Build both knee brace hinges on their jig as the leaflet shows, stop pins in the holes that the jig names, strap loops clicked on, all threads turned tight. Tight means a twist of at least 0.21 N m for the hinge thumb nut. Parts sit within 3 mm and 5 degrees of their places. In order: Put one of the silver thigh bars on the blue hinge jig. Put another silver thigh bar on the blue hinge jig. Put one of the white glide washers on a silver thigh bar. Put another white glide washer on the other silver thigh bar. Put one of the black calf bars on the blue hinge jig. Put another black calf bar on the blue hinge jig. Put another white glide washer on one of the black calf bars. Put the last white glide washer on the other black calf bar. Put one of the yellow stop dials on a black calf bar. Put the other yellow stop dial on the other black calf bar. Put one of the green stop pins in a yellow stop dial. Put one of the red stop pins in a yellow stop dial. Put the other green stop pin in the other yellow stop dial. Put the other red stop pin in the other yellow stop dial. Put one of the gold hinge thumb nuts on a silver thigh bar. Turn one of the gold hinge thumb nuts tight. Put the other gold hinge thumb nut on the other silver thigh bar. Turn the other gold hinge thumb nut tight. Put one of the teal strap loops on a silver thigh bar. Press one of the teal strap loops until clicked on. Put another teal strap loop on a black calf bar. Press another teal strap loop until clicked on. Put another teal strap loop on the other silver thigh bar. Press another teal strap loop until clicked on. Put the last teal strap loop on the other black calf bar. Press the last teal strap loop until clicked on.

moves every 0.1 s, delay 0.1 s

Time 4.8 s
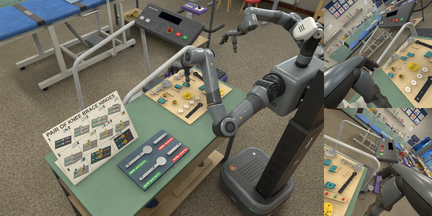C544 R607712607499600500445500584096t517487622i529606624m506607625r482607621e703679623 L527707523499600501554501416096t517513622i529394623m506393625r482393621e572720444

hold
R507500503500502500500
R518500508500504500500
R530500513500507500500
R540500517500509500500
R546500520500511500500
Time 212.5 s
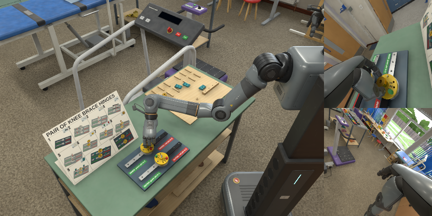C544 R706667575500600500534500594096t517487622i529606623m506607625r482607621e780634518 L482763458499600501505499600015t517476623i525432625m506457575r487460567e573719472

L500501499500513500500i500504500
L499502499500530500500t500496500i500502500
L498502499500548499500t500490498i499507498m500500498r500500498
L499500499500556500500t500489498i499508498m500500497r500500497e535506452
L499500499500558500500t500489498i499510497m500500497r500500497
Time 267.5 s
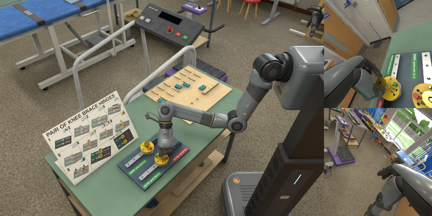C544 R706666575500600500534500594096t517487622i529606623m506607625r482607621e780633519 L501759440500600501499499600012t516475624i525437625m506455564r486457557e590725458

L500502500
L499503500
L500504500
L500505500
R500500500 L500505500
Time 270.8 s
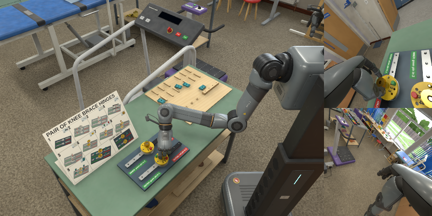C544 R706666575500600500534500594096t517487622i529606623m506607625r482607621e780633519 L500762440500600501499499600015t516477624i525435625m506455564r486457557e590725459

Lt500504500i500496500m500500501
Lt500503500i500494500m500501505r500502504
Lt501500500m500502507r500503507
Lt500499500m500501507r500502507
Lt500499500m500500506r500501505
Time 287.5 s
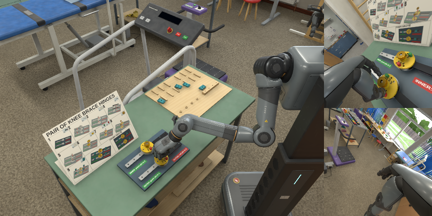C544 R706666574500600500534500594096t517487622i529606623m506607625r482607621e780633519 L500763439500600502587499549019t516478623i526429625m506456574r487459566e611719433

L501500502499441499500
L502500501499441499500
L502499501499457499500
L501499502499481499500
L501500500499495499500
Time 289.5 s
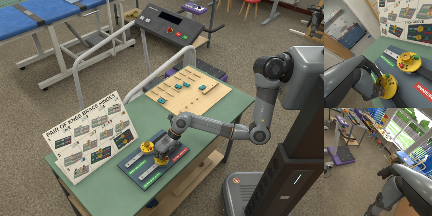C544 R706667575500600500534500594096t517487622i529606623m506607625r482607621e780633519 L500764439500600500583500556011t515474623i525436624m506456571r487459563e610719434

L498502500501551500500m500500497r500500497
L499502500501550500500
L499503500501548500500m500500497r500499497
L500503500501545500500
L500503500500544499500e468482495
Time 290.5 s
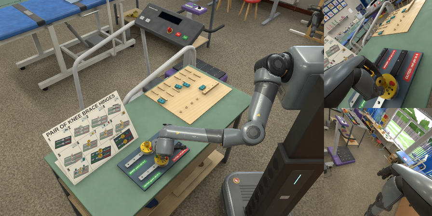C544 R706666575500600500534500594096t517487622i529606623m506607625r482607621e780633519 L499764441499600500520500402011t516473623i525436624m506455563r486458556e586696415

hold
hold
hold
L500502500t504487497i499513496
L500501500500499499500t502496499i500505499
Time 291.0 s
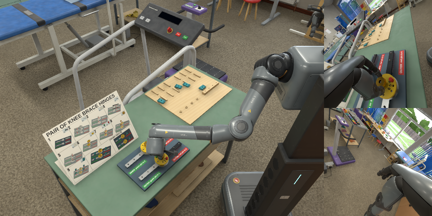C544 R706667575500600500534500594096t517487622i529606623m506607625r482607621e780633519 L499764441499600501490500401011t516473623i525436624m506455563r486458556e578693419

L500500500500497499500t500501500i500499500
L500499500500496500500t500501500i500499500
L500499500500493500500t500502500i500498500
L500499500500486500500i500498500
L500499499500468500500t500503500i500497500e532511491
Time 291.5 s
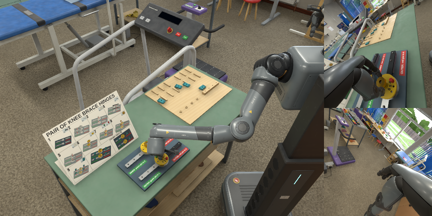C544 R706666575500600500534500594096t517487622i529606623m506607625r482607621e780633519 L499764441500600500497500400015t515476623i525434625m506455563r486458556e580694418

L500500498500451500500e550524496
L501499498500443501500t501502500i500498500m500500502r500501502e555529503
L501499498500442501500i500498500m500501506r500501505
L500499499500447501500t501500500m500502507r500501505e541526518
L500499500500451501500m500501507r500501506
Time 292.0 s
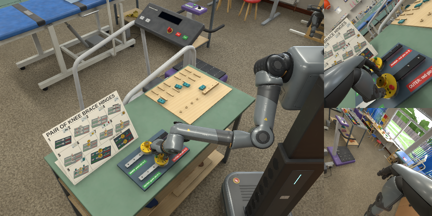C544 R706666575500600500534500594096t517487622i529606623m506607625r482607621e780633519 L499763440500600500574500433019t516479623i526430625m506456566r487459559e603704417

L500500500500452501500m500500505r500501505e522525526
L501501500500451500500m500499504r500501504e512515517
L502501500499451500500e502507510
L501500499499450500500r500500501e493513518
L501500500499448500500
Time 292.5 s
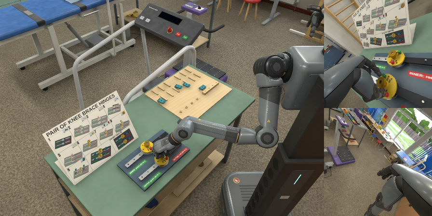C544 R706666575500600500534500594096t517487622i529606623m506607625r482607621e780633519 L500763439500600501598499519019t516479623i526429625m506456574r487460566e612714427

L501501501499445500500e475523542
L501501502499442500500
L501500502499441500500
L501499502499444499500
L502499502499463499500
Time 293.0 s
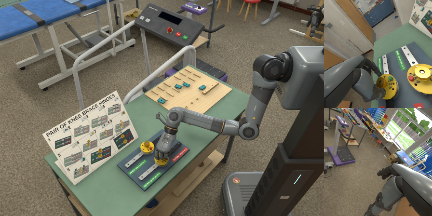C544 R706666575500600500534500594096t517487622i529606623m506607625r482607621e780633519 L500763439499600502532499595019t516479623i526429625m506456575r487460566e599725449

L501500501499486499500
hold
hold
L501499500499502499500t501498500i500502500
L500500500499504499500t501496500i500504500
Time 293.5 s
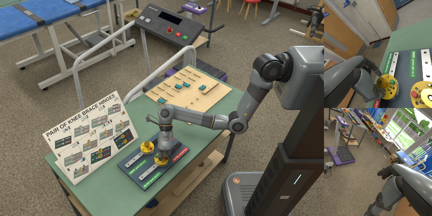C544 R706666575500600500534500594096t517487622i529606623m506607625r482607621e780633519 L501763440499600501500499600019t516479623i526429625m506456575r487460566e591725457

L499501500500505500500t500496500i499504500
L499500500500505500500t500496500i500505500
L500500499500507500500t500502500i500505500
L500501499500513500500i499505500
L499502499500531500500t501494499i500505498m500500499
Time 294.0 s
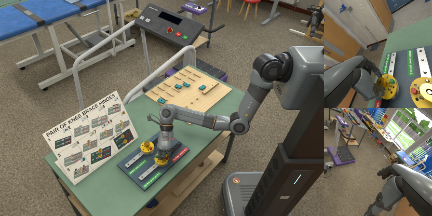C544 R706666575500600500534500594096t517487622i529606623m506607625r482607621e780633519 L500763440500600500510500600014t517476623i525435625m506456575r487460566e593725455

L498502499501549500500t501485497i499510496m500500497r500500497
L499502498501556500500t502479495i499516494
L499502499501557500500t502481495m500500497r500500497
L499502499501558500500m500500497r500500497
L499502500501558500500t503483496m500500497r500500497e513466449
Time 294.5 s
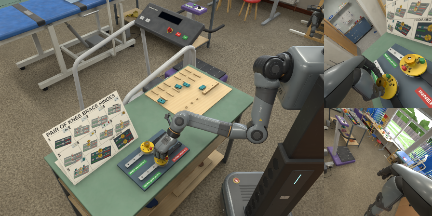C544 R706667575500600500534500594096t517487622i529606623m506607625r482607621e780633519 L500764439500600500582500558012t516474623i525436624m506456572r487460563e609721437

L499502500501555500500m500500497r500500497
L499502500501552500500
L499503500501549500500i499517494m500500497r500499497
L499503500500547499500e469456471
L499503499500546499500m500500497e467474489
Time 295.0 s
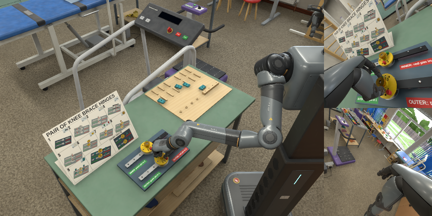C544 R706666575500600500534500594096t517487622i529606623m506607625r482607621e780633519 L499764440499600500592501460011t515474623i525436624m506456567r487460559e606698411

L499503500501546499500r500499499e469502509
L499503501501547499500e468519522
L500503502501551499500t504484496i499516494m500499499r500499499
L500503502500554499500
L500503501500540499500
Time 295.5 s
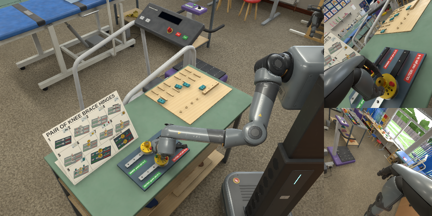C544 R706667575500600500534500594096t517487622i529606623m506607625r482607621e780633519 L499764441499600500526500403011t515474623i525436624m506456564r487458557e588695415

L500502501500517499500
L500502500500504499500
hold
hold
L500502500500499499500t504485496i499515495
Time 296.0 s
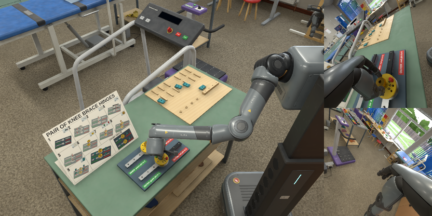C544 R706667575500600500534500594096t517487622i529606623m506607625r482607621e780633519 L499764441499600501490500400012t516474623i525436624m506455564r486458557e578693418

L500501500500498499500t501493498i499507498
L500500500500497500500t500501500i500499500
L500498500500496500500
L499498500500493500500t501501500i500498500
L499499499500486500500t501502500i500498500
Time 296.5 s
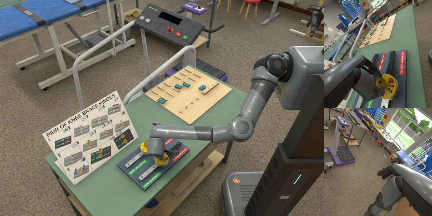C544 R706666575500600500534500594096t517487622i529606623m506607625r482607621e780633519 L499764441500600501494500400015t515476623i525435624m506455564r486458557e579693418

L500499499500468500500t500503500i500497500e532515493
L501500499500451500500t500502500e550526497
L501499498500444500500i500498500m500501502r500501502
L501499498500444501500i500498500m500500506r500501505e548522506
L501499500500447501500t501500500m500500506r500501505
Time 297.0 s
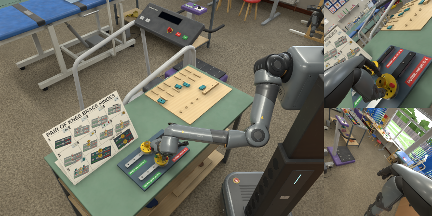C544 R706666575500600500534500594096t517487622i529606623m506607625r482607621e780633519 L499764440501600500558499419019t516478623i526431624m506455564r487458557e597701415

L500500501500450501500m500500506r500501506
L500501500499451501500i500499500m500500505r500501505
L501501500499452500500m500501504e512522526
L502501500499451500500r500500502e502513517
L501501499499447501500e492518526
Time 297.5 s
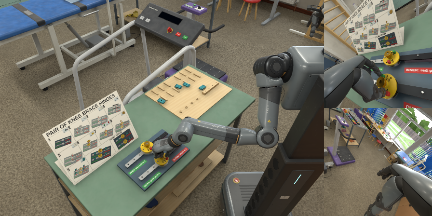C544 R706666575500600500534500594096t517487622i529606623m506607625r482607621e780633519 L499763439501600501600499501019t517478623i526429624m506456573r487460565e613714427

L501501500499443501500m500500501r500500501
L501501501499442500500
L501501502499441499500e462516546
L501500502499441499500
L501499502498447499500e457504546
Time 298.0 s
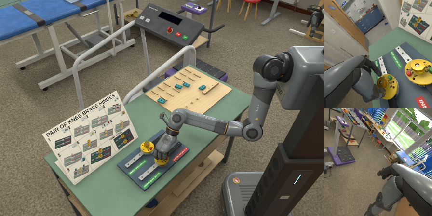C544 R706666575500600500534500594096t517487622i529606623m506607625r482607621e780633519 L500764439499600502548499588019t517478623i526429624m506456575r487460567e602725447

L501500502499469499500
L501500502499489499500
hold
hold
hold
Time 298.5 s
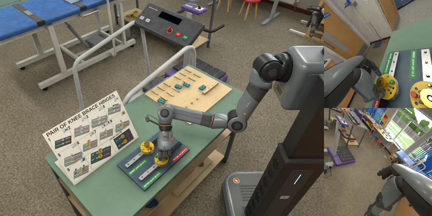C544 R706666575500600500534500594096t517487622i529606623m506607625r482607621e780633519 L501764440500600500499500600019t517478623i526429624m506456575r487460567e591726460

hold
L499500500
hold
hold
Li500499500
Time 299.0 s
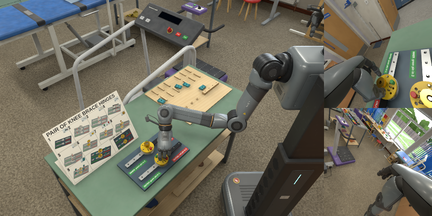C544 R706666575500600500534500594096t517487622i529606623m506607625r482607621e780633519 L500763440500600500499500600019t517478623i526429624m506456575r487460567e590725460

L500500500500502500500t500496500i500503500
L500500500500504500500
L500500500500505500500
L500500500500505500500t500502500i500503500
L501501499500507500500i500503500
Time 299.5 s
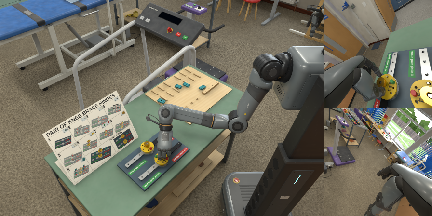C544 R706666575500600500534500594096t517487622i529606623m506607625r482607621e780633519 L500763440500600500504500600015t517476623i525432624m506456575r487460567e591726459

L500501499501513500500i500503500
L499501499501531500500i500503500
L498502499500549500500t500498500i500501500
L499502499500556500500t501491499i500506498m500500498r500500498e539489456
L499500499501557500500t501484497i499512496m500500497r500500497e533481450
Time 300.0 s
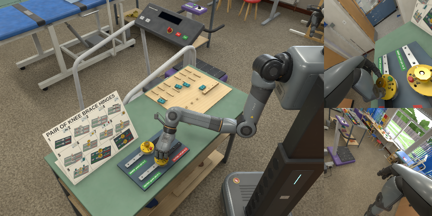C544 R706667575500600500534500594096t517487622i529606623m506607625r482607621e780633519 L500764440500600500550500587016t517478623i525435625m506456575r487460567e602725449

L499500499501556500500t501483496i499515495m500500497r500500497e524473448
L499501500501554500500m500500497r500500497
L498501500501552500500t502483496i499516495m500500497r500500497
L498501500501551500500m500500497r500500497
L499501499501549500500m500500497r500500497
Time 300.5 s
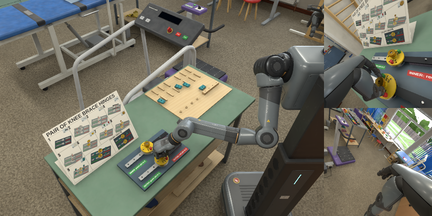C544 R706666575500600500534500594096t517487622i529606623m506607625r482607621e780633519 L499765440500600499600500501011t516475623i525437624m506456570r487460562e611711423

L499501499501548499500e471452466
L499502499501547499500m500500497r500499497
L498502500501547499500e466491501
L498501501500548499500m500500497e467516519
L499502502501551499500m500499498r500499499
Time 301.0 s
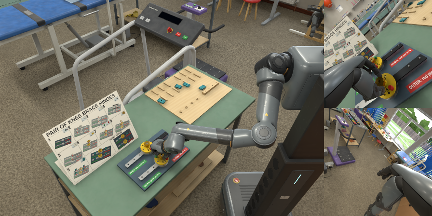C544 R706667575500600500534500594096t517487622i529606623m506607625r482607621e780633519 L499765440500600499562500422011t517474623i525437624m506456566r487459558e596692409

L499502502501555499500
L499501502501543499500
L498501501501519499500
hold
L500501500500501500500
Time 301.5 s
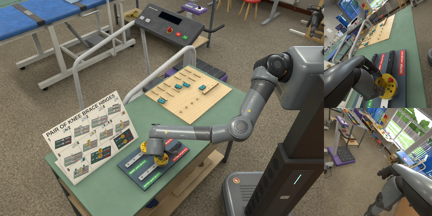C544 R706666575500600500534500594096t517487622i529606623m506607625r482607621e780634519 L499765441500600501491501400012t516474623i525437624m506455564r487458557e577692418

hold
Lt503484496r500499500
L499501500499499500500t501492499i499507498
L499501500499498500500t500501500i500499500r500501500
L499500499500497500500r500501500
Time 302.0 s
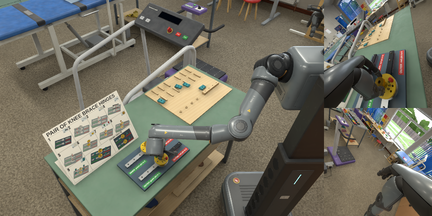C544 R706666575500600500534500594096t517487622i529606623m506607625r482607621e780634519 L499765441499600500490500400012t516474623i525437624m506455564r486457557e577692418

L499498499500497499500t500501500i500499500
L499498500500494499500t500502500i500499500
L499498500500490500500t500503500i500497500
L500499499500476501500t500503500i500497500e526511494
L501500498499457501500e545523495
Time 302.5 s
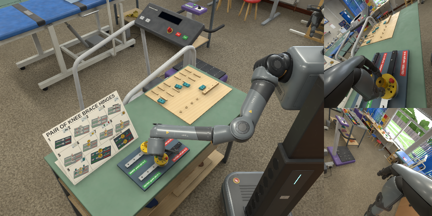C544 R706666575500600500534500594096t517487622i529606623m506607625r482607621e780634519 L498764441500600500501500400017t516477623i525433625m506455564r487458557e580693417

L501500498500446500500i500498500m500501505r500501504
L501499498500444501500t501500500r500501505e551522502
L501499499500446501500m500501507r500501505
L500499500500450501500i500499500r500500504e535528521
L500500500500453501500m500500503r500500503e526529527
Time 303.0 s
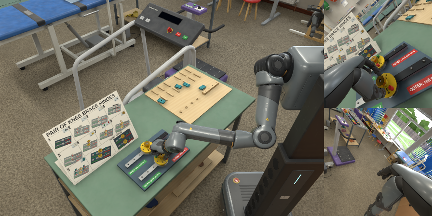C544 R706666575500600500534500594096t517487622i529606623m506607625r482607621e780633519 L499764440501600500581499442019t516479623i526430625m506457569r487459561e605704417

L501501500499453501500e517525527
L501501500499452501500m500500502r500500502e507515518
L501500500499449501500r500500502e497515521
L501500500499445500500m500500502
L501501501499442500500
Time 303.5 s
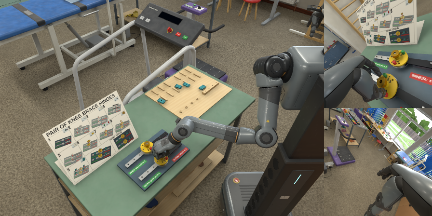C544 R706666575500600500534500594096t517487622i529606623m506607625r482607621e780633519 L499763439500600501596500530019t517479623i526429625m506457573r487459565e612716429

L501501502498441500500e468520545
L501501502498441500500
L502500501499442500500
L502499502499457499500e465502539
L501499502499480499500r500500501
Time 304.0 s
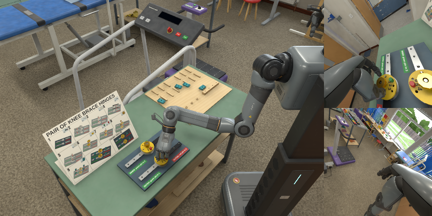C544 R706667575500600500534500594096t517487622i529606623m506607625r482607621e780633519 L500764439499600501517499599019t517479623i526429625m506457575r487459566e595726454

hold
hold
hold
hold
L500500500500502500500t500497500i500503500
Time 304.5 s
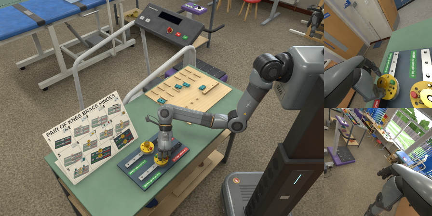C544 R706666575500600500534500594096t517487622i529606623m506607625r482607621e780633519 L501764440500600500499500600019t517479623i526429625m506457575r487459567e590725459

L500500500500504500500t500495500i499505500
L500500500500505499500
L500500500500505499500t500501500i499505500
L500501499500507500500i499505500
L500502499500513500500t501497499i500503499
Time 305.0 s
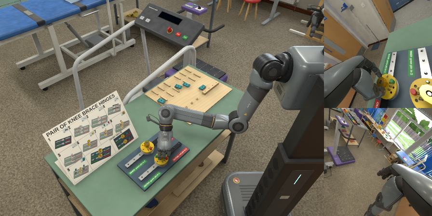C544 R706666575500600500534500594096t517487622i529606623m506607625r482607621e780633519 L500764440500600500506500600014t517476624i525434625m506457575r487459567e592726458

L500502499500531500500t501490498i499508497m500500498r500500498
L499502499501549500500t501488498i500508497m500500497r500500497
L499501498501556500500i499509497m500500497e539489456
L499501499501558500500t501488498i499511497m500500497r500500497
L498502499501558499500t501487497i499513496m500500497r500500497
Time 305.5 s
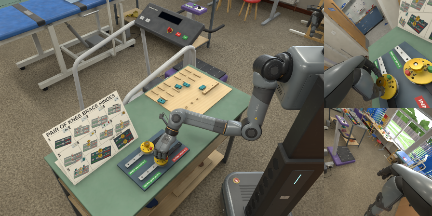C544 R706667575500600500534500594096t517487622i529606623m506607625r482607621e780633519 L500764439500600500567500574012t517475623i525436624m506457572r487459564e606724443

L498502500501558500500t502485496i499515495m500500497r500500497
L498502500501555500500t502483496i499516494m500500497r500500497
L499502500501552500500m500500497
L499503500501549500500m500500497r500499497
L499503499501547499500t504484496m500500497
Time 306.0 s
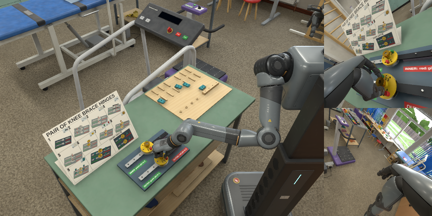C544 R706667575500600500534500594096t517487622i529606623m506607625r482607621e780633519 L499764440500600499597500478011t515474623i525437624m506456567r487459560e610706417

L499503499501546498500e464468484
L499503500500547499500m500499498r500499498e466494504
L499503502501549499500e464510517
L500503502501552499500
L500503502501554499500
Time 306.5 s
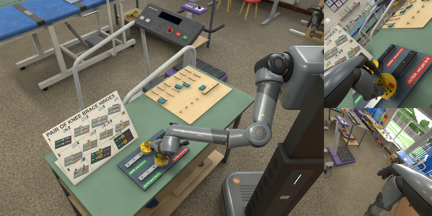C544 R706667575500600500534500594096t517487622i529606623m506607625r482607621e780633519 L499765440500600499543499410011t516474623i525436624m506456563r486458557e592695412

L500502502501538499500
L499502501500516499500
hold
L500502500500500499500
Lt503486497i499514496
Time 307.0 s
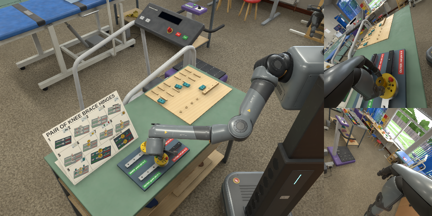C544 R706667575500600500534500594096t517487622i529606623m506607625r482607621e780634519 L499765441499600500490500401011t516474623i525436624m506455563r486457556e577692418

L499502500500499499500t501494499i499506499
L500501501500498500500t501500500i500499500
L500500500500497500500t500501500
L500499500500497499500t500501500i500498500
L499498500500494500500t500502500i500498500
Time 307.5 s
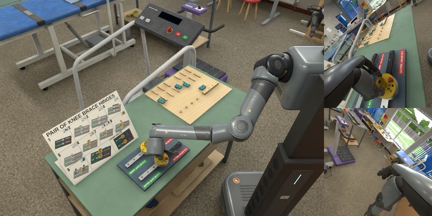C544 R706666575500600500534500594096t517487622i529606623m506607625r482607621e780634519 L499765441500600500493500400014t516475623i525435624m506455563r486457556e578692418

L499498500500488500500t501503500i500497500
L500499500500472500500e529514494
L501500499500454500500i500498500m500501503r500501503e548524495
L501500498500445501500i500498500m500500506r500501505
L500499498499444501500m500500506r500501505e550520502
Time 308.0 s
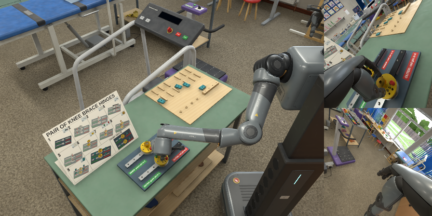C544 R706666575500600500534500594096t517487622i529606623m506607625r482607621e780634519 L498764441501600500535499406019t516479623i525431625m506456564r487458557e590698415

L500499499500447501500m500500506r500501505
L500499500500451502500i500499500m500500505r500501505e534528523
L501500500499452501500m500500504e525530529
L501501500499451500500r500500503e516527531
L501501500499450501500e505517521
